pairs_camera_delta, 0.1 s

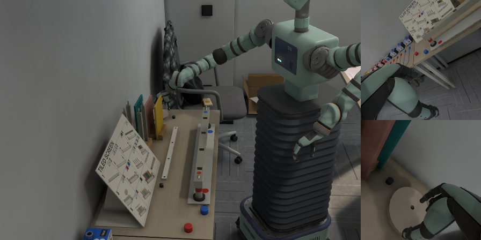R -98 -68 2333, 4 87 49, -94 -14 32, 40, tips 13 3 104, 13 75 105, 5 37 62. L 471 141 1628, 4 87 50, 94 -20 27, 55, tips 13 -6 105, 18 -73 106, 3 -73 105. Base. Camera 1146, -4 -87 -49

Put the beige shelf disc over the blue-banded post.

R: position x=+1 y=+4 z=+6 grip=-1 thumb thumb_x=+0 thumb_y=+0 thumb_z=+0 index index_x=+0 index_y=+0 index_z=+0 middle middle_x=+0 middle_y=+0 middle_z=+0 | L: position x=+0 y=+0 z=+0 grip=+1 thumb thumb_x=+0 thumb_y=+0 thumb_z=+0 index index_x=+0 index_y=+0 index_z=+0 middle middle_x=+0 middle_y=+0 middle_z=+0 | base forward=+0 left=+0 turn_left=+0.0
